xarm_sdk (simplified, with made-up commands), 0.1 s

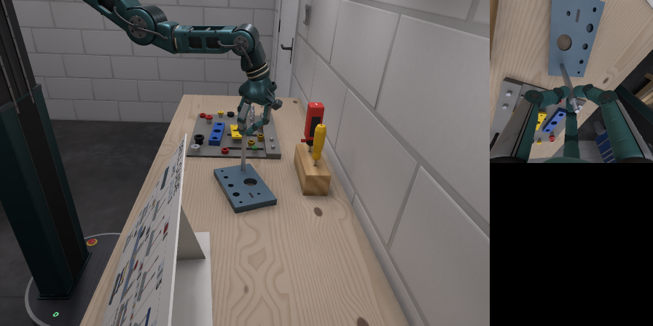R 619 -159 160, -25 0 -97, -97 3 25, 8, tips 0 -12 152, 11 6 152, -11 6 152. Base. Camera 566 -1008 547, 6 86 -51, 100 -4 4
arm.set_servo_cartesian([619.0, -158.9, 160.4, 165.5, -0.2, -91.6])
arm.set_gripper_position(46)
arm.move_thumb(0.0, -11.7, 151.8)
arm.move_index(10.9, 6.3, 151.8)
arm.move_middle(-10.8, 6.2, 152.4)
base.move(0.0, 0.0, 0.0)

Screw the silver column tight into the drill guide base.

arm.set_servo_cartesian([619.0, -159.0, 161.3, 165.5, -0.2, -90.1])
arm.set_gripper_position(0)
arm.move_thumb(0.0, -3.7, 147.8)
arm.move_index(0.9, 0.3, 145.8)
arm.move_middle(-0.8, 0.2, 145.9)
base.move(-0.1, 0.0, 0.0)
